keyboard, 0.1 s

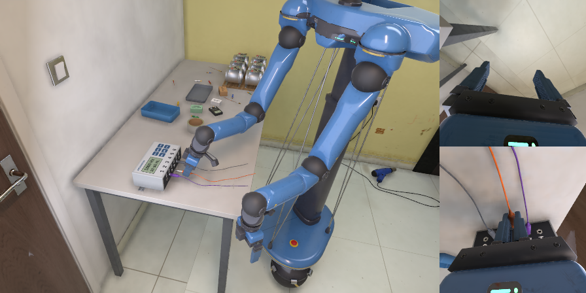R -106 847 912, -34 94 7, -22 0 -97, 12. L 132 885 580, 0 100 0, 43 0 -90, 94. Base. Camera 887, 3 61 79, 100 -4 0

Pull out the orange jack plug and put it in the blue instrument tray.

R> d1 r8 q1 j1 x12
